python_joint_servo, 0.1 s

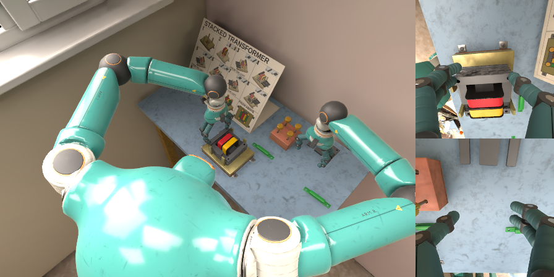R joints 65 71 -61 101 -95 83 -24, 450 -312 74, -1 0 -100, -38 -92 0, 78, tips 0 -48 145, 12 47 147, -12 47 147. L joints 94 38 -84 99 -88 78 46, 420 32 94, -1 -1 -100, 83 -55 -1, 76, tips 0 45 145, 12 -43 147, -12 -52 146. Torso joints 485. Base. Camera -96 -183 916, 48 24 -84, 37 -93 -6
right.servo_j([1.140, 1.245, -1.073, 1.771, -1.651, 1.456, -0.415])
right.gripper.move(0.078)
right.move_thumb(0.000, -0.048, 0.145)
right.move_index(0.012, 0.047, 0.147)
right.move_middle(-0.012, 0.047, 0.147)
left.servo_j([1.640, 0.670, -1.472, 1.724, -1.539, 1.361, 0.796])
left.gripper.move(0.076)
left.move_thumb(0.000, 0.045, 0.145)
left.move_index(0.012, -0.043, 0.147)
left.move_middle(-0.012, -0.052, 0.146)
torso.move(0.485)
base.move(0.000, 0.000, 0.000)

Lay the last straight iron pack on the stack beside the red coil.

left.servo_j([1.639, 0.671, -1.473, 1.727, -1.538, 1.361, 0.798])
left.gripper.move(0.093)
left.move_thumb(0.000, 0.058, 0.145)
left.move_index(0.012, -0.052, 0.147)
